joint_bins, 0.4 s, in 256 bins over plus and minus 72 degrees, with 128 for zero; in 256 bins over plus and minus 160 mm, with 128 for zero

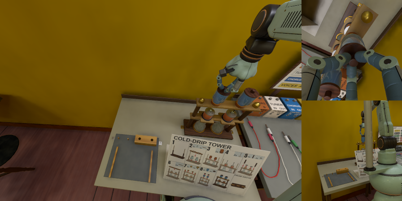R joints 9 6 97 2 68 -9, 437 -61 1138, 2 1 -100, 100 0 2, 9, tips 0 -10 145, 12 7 145, -12 7 145. Torso joints 273. Base. Head 6 52. Camera 47 218 1516, 61 6 -79, 10 -99 0

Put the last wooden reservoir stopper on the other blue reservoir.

128 128 128 128 128 128 26 128 112 136 147 138 140 109 138 140 128 128 128 128 128 128
